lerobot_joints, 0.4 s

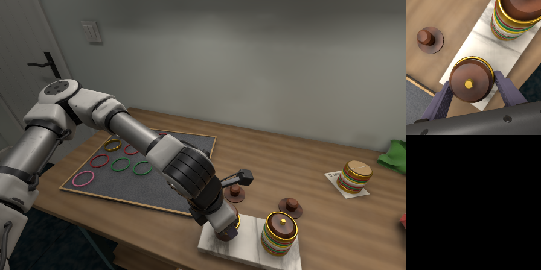R joints -25 102 85 135 98 79 -74, 544 -282 85, 27 -22 -94, -63 -78 0, 67. Torso joints 582. Base. Camera 285 -335 538, 75 29 -60, 34 -94 -2
{"j1.pos": -24.8, "j2.pos": 101.8, "j3.pos": 85.3, "j4.pos": 134.7, "j5.pos": 97.5, "j6.pos": 78.8, "j7.pos": -73.5, "grip.pos": 61, "t1.pos": 581.8, "forward.pos": 0.0, "left.pos": 0.0, "turn_left.pos": 0.0}

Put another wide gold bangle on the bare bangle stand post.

{"j1.pos": -24.0, "j2.pos": 99.2, "j3.pos": 91.7, "j4.pos": 135.5, "j5.pos": 104.5, "j6.pos": 76.7, "j7.pos": -75.7, "grip.pos": 71, "t1.pos": 581.1, "forward.pos": 0.0, "left.pos": 0.0, "turn_left.pos": 0.0}
